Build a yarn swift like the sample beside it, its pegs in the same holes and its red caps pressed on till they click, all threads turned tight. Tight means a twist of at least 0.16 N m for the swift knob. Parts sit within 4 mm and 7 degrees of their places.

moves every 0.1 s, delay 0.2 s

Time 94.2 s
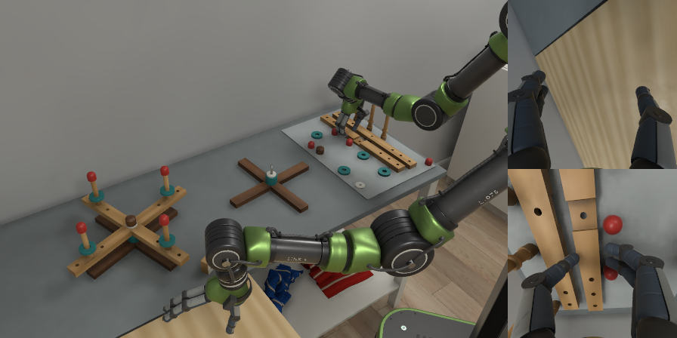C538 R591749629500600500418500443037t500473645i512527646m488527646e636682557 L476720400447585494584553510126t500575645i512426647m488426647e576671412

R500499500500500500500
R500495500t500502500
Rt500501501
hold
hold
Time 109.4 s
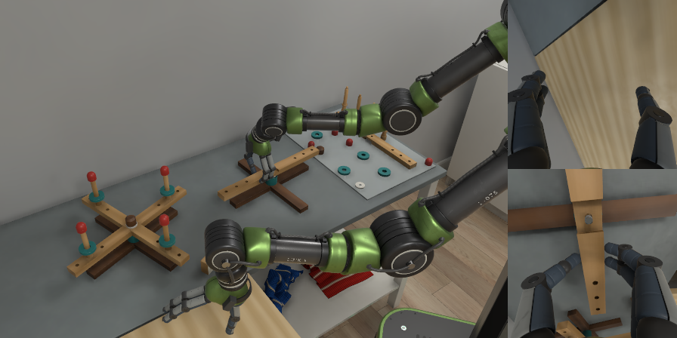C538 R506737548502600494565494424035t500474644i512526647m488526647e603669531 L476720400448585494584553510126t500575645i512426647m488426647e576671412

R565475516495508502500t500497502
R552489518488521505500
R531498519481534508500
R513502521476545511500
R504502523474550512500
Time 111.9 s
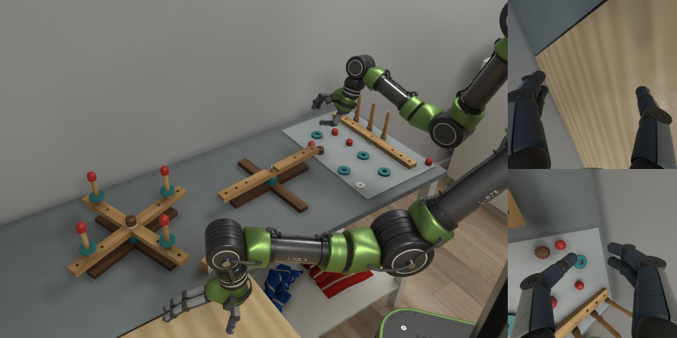C538 R563722614446573543474437574043t500469646i512530647m488530647e648689543 L476720400447585494584553510126t500575645i512426647m488426647e576671412

R563505489470553497500
R561503481469552497500
R556500472468551496500
R553498466467549495500
R550497468468545495500
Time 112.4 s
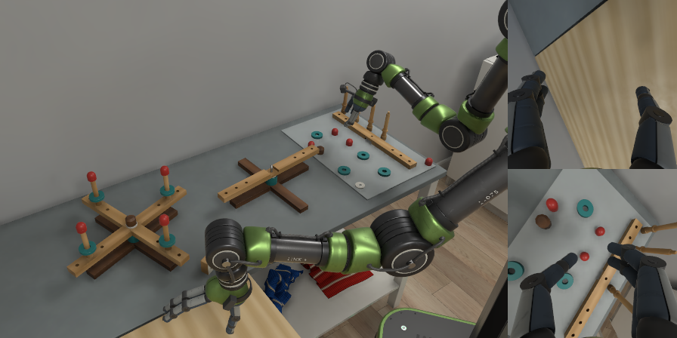C538 R588725613480591538535471589043t500469646i512530647m488530647e655691540 L476720400447585494584553510126t500575645i512426647m488426647e576671412

R549500476472539496500
R550512499480526497500
R549527521489515498500
R541542529495506499500
R529549525
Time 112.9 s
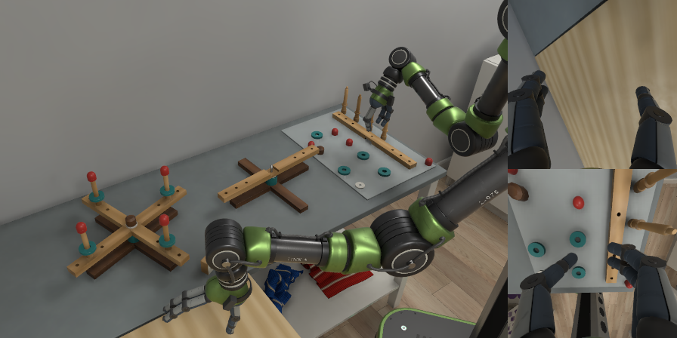C538 R609725603499600504580498560043t500469646i512530647m488530647e660692537 L476720400447585494584553510126t500575645i512426647m488426647e576671412

R517546515
R509537507
R504523502
hold
hold
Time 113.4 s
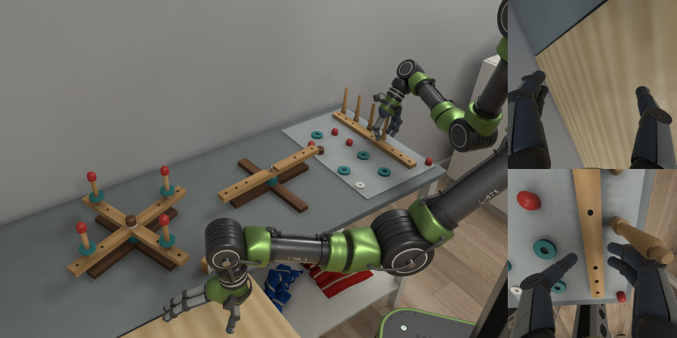C538 R620742612500600499583501556043t500469646i512530647m488530647e661692540 L476719400447585494584553510126t500575645i512426647m488426647e576671412

hold
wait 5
R500500499
hold
hold
R501499499
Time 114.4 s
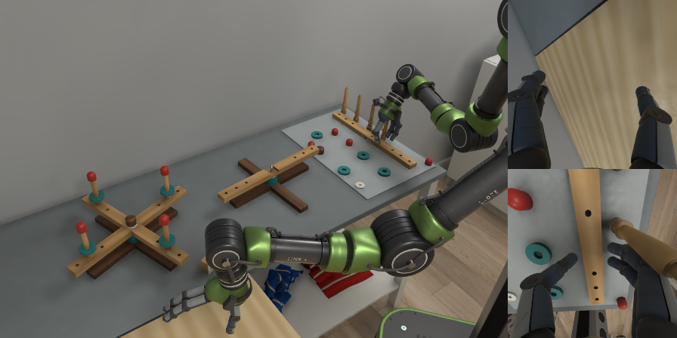C538 R620745612500600500583500556043t500469646i512530647m488530647e661692540 L476720400447585494584553510126t500575645i512426647m488426647e576671412

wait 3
R501506500
R501513500
R501516500
R500515500
R500510499
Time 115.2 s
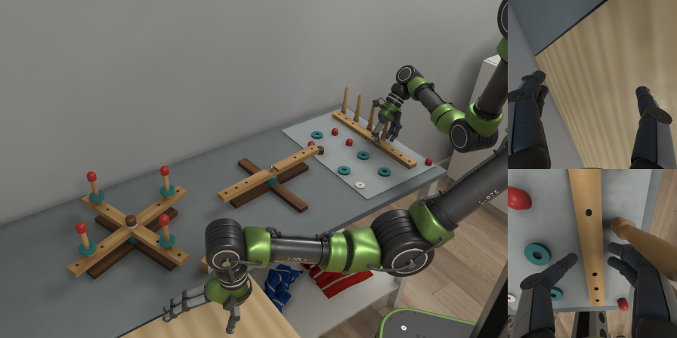C538 R620747612500600500583500556043t500469646i512530647m488530647e661692540 L476720400447585494584553510126t500575645i512426647m488426647e576671412

hold
hold
hold
hold
hold
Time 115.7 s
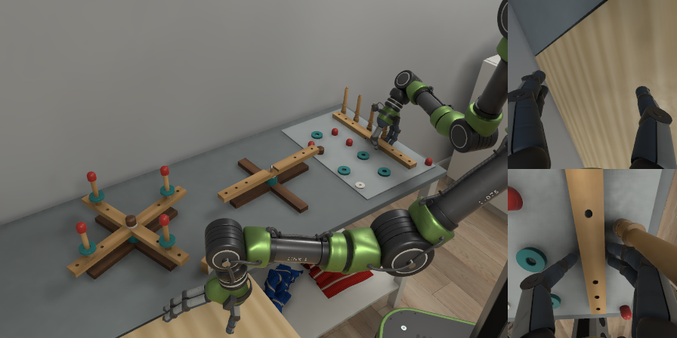C538 R620751612500600500583500556043t500469646i512530647m488530647e661692540 L476720400447585494584553510126t500575645i512426647m488426647e576671412

hold
Rt500508500i500491500m500491500
Rt500504499i500496499m500497499
Rt500515496i500488497m500488497
Rt500505500i500499500m500495500
R501500500t500498501m500500501
Rt500510497i500490498m500492498
Rt500523490i500480493m500481493
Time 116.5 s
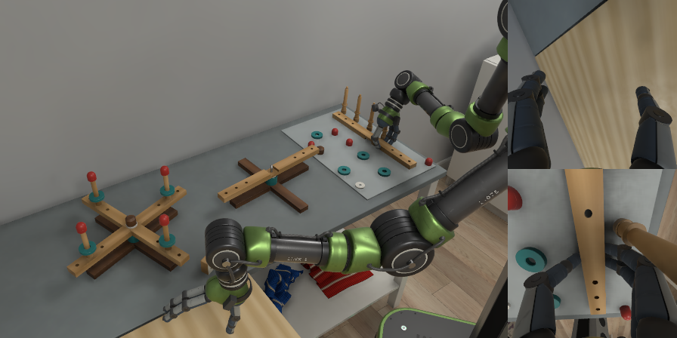C538 R620751612500600500583500556031t500476645i512525646m488524646e661692539 L476720400447585494584553510126t500575645i512426647m488426647e576671412

R501497500t500532483i500474489m500474489
R501485500t500531484i500475490
R501469499i500473490m500474490
R497449497t500530486
R490436492i500473489
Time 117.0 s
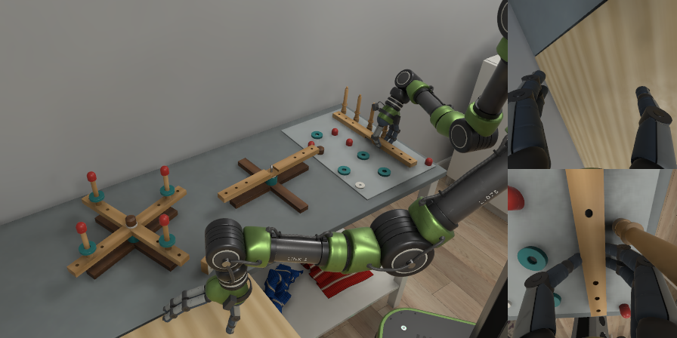C538 R620749612500600500583500556027t500479643i512523646m488523646e661692539 L476720400448585494584553510126t500575645i512426647m488426647e576671412

R472442480501499501500
R453457466501498501500
R438475456501498501500
R431486451501498501500
R428493449501498501500
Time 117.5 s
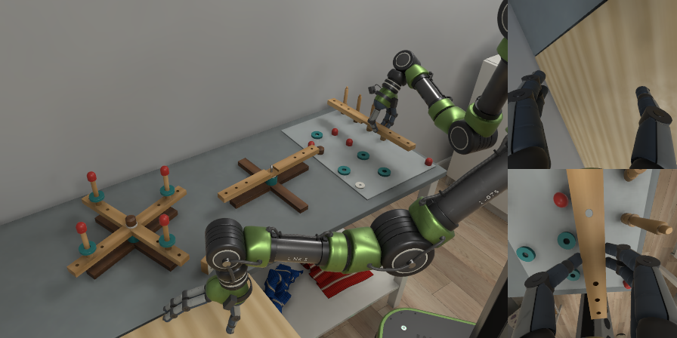C538 R611729605500600501582500557027t500479643i512523647m488523646e660692538 L476719400447585494584553510126t500575645i512426647m488426647e576671412

R427497449501498502500
R427499448501497502500
R427500448
R427500448501498502500
R426499449501498502500
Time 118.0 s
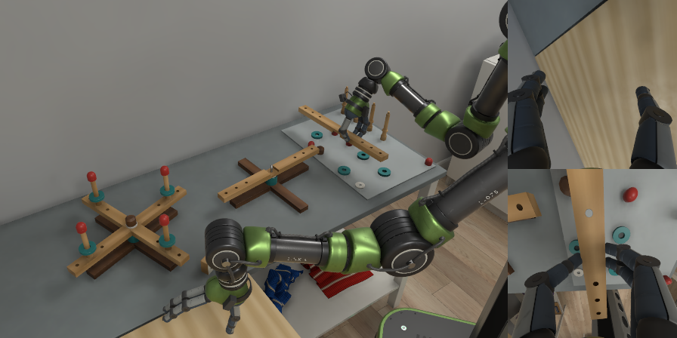C538 R582727585500600502580499560027t500479643i512523647m488523646e657692535 L476720400447585494584553510126t500575645i512426647m488426647e576671412

R426499449501498502500
R426499449501498502500
R426499448501497502500
R428499449501497502500
R433499453
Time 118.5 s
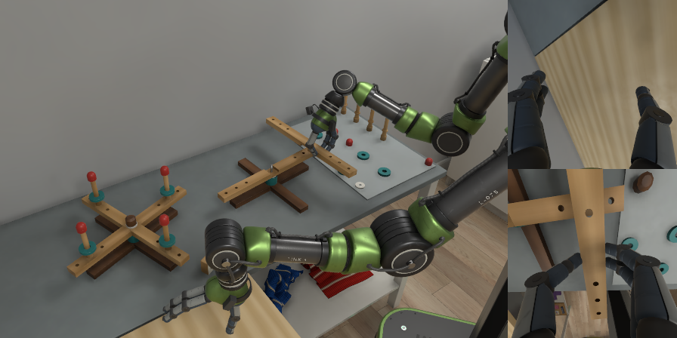C538 R553727564499600503579499562027t500479643i512523647m488523646e645690536 L476720400448585494584553510126t500575645i512426647m488426647e576671412

R441499459501498502500
R455501469
R469502479501499502500
R483502488
hold
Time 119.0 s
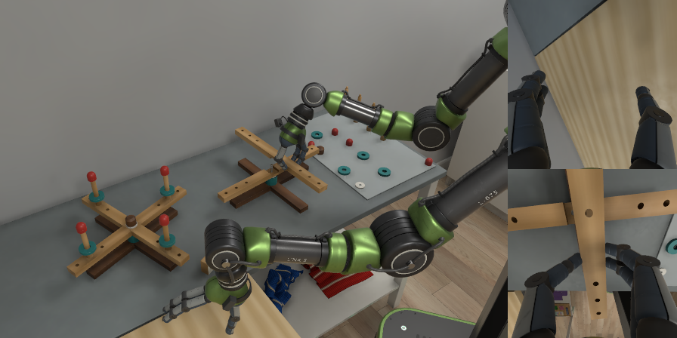C538 R529727547498600504577499564027t500479643i512523647m488523646e628684535 L476720400448585494584553510126t500575645i512426647m488426647e576671412

hold
hold
hold
Rt500529486i500472488m500473489
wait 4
R501499501
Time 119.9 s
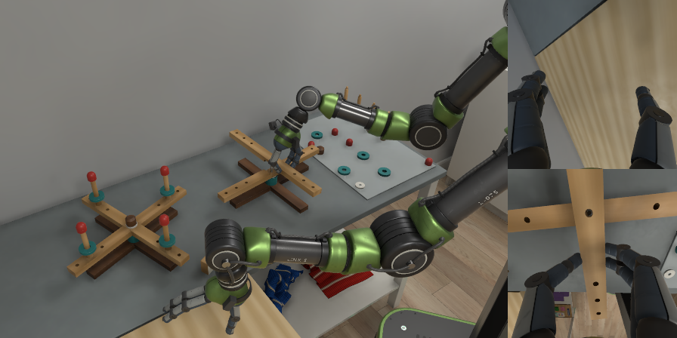C538 R526728545496600505576500564027t500479643i512523647m488523646e625683535 L476720400448585494584553510126t500575645i512426647m488426647e576671412

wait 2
R501500501
R501501500501500499500
R501503500502500499500
R501504499503500498500
R501505499
R501505499
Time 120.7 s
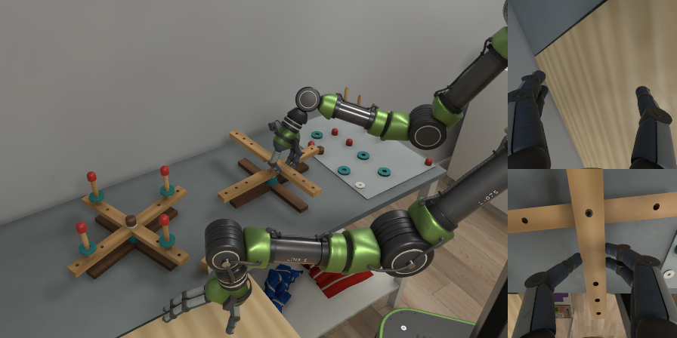C538 R526729545498600506576498564027t500479643i512523647m488523646e625683535 L476720400448585494584553510126t500575645i512426647m488426647e576671412

R501506500
R501506501
R501506501
R501506501
R501507500
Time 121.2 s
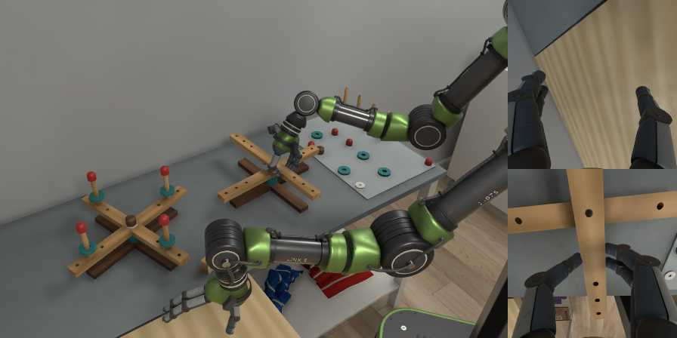C538 R526732545499600507576496564027t500479643i512523647m488523646e625683534 L476720400448585494584553510126t500575645i512426647m488426647e576671412

R502507500
R501507500
R501506500t500528487
R501506500
R501506500
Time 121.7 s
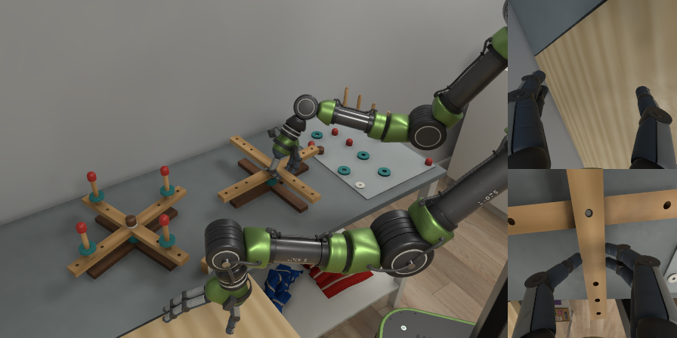C538 R526735545499600507576496564027t500479643i512523647m488523646e625683534 L476720400448585494584553510126t500575645i512426647m488426647e576671412

R502507500
R501507500
R501507500
R501506500
R501505500
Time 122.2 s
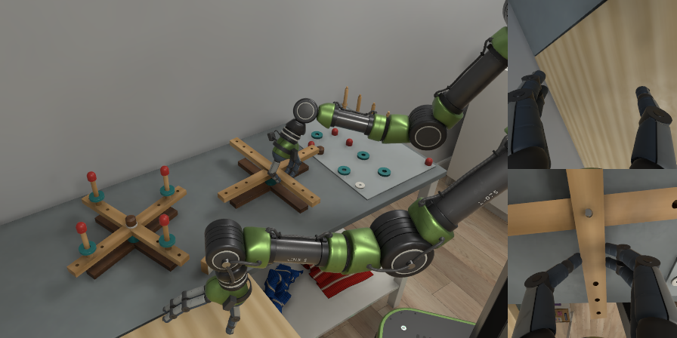C538 R526738545499600507576496564027t500479643i512523647m488523646e625683534 L476720400448585494584553510126t500575645i512426647m488426647e576671412

hold
hold
hold
hold
hold
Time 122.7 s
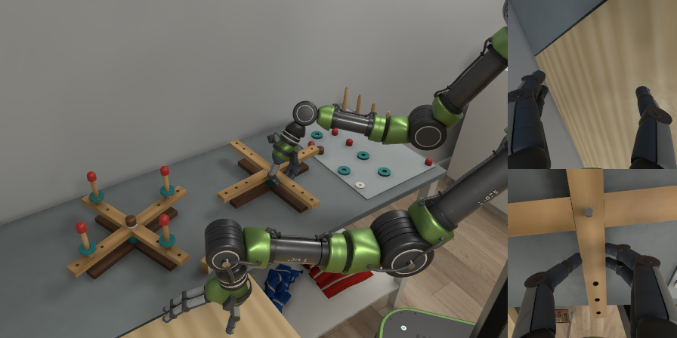C538 R526740545499600507576496564027t500479643i512523647m488523646e625683534 L476720400448585494584553510126t500575645i512426647m488426647e576671412

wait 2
R502499501500500500500t500515495i500485495m500485495
Rt500501500i500499500m500499500
Rt500499500i500501500m500501500
R502498500t500498500i500503500m500503500
R504489501t500497500i500504500m500504500
R510479502500501500500m500503500
R528476505499503500500
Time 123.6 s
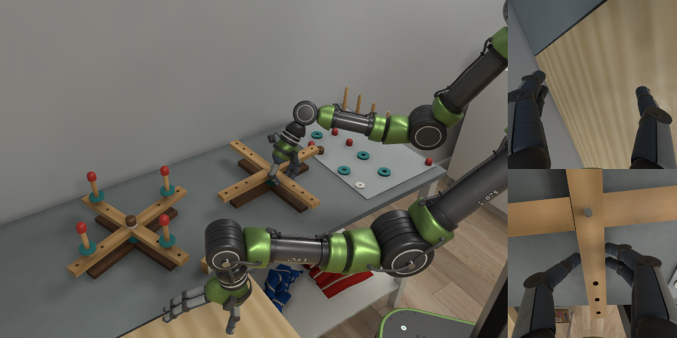C538 R526740545499600507576496564032t500476644i512525647m488525646e625683534 L476720400448585494584553510126t500575645i512426647m488426647e576671412

R548478508498505500500i500502500
R566486510498506499500t500498500
R575492512498507499500t500497501m500501500
R579497512498507499500
R580499512498507499500t500498501
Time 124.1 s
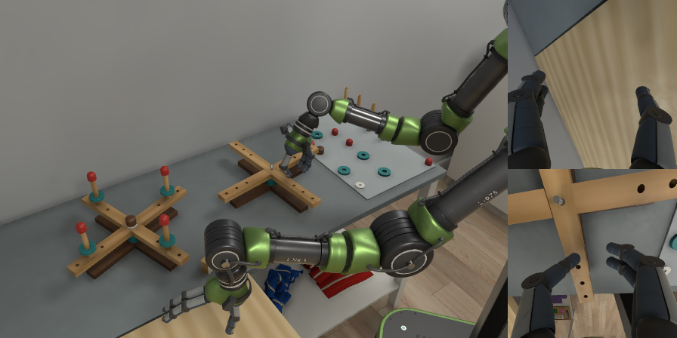C538 R538732547499600506579497561037t500473644i512529647m488528646e636688533 L476720400448585494584553510126t500575645i512426647m488426647e576671412

R580500512498507500500
R579502512498507500500
R577510512498506499500t500499500
R571519511498506499500
R556530509498506499500
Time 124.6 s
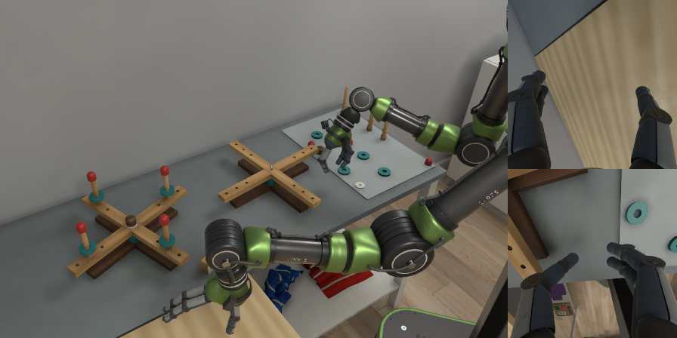C538 R569732552499600503585499553041t500471645i512529647m488529646e662693527 L476720400448585494584553510126t500575645i512426647m488426647e576671412

R539537506498505500500
R523536503499504500500
R511530502
R505519501
hold
